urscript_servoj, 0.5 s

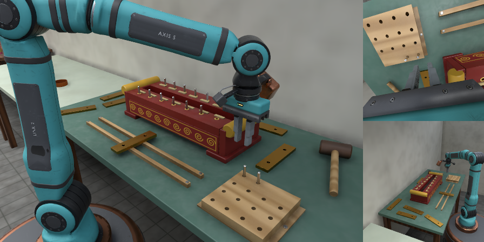R joints 45 -3 109 0 74 -49, 454 -397 900, 0 1 -100, -6 100 1, 22. Camera -94 -809 1280, 57 70 -43, 76 -65 -3
servoj([0.7924, -0.0436, 1.8993, 0.0070, 1.2904, -0.8557])
rq_move(205)

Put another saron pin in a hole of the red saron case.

servoj([0.8196, 0.0068, 1.9941, -0.0002, 1.1423, -0.8820])
